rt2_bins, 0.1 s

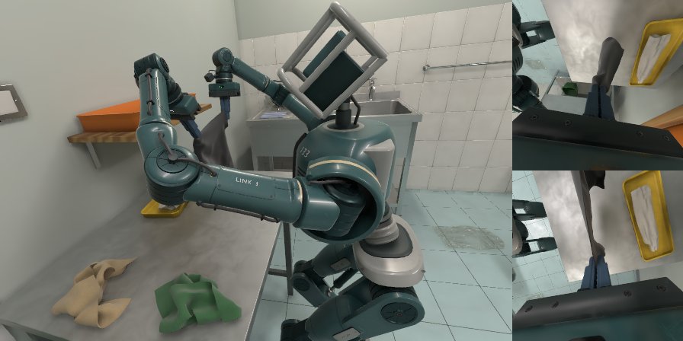R 445 -204 1141, 1 22 -98, 100 0 1, 2. L 448 29 1147, -8 -48 -88, 98 -18 1, 2. Base. Camera 64 645 1330, 29 -86 -42, -96 -27 -10

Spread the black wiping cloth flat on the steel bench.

0 128 128 128 128 128 128 255 128 128 128 128 128 128 253 128 128 128
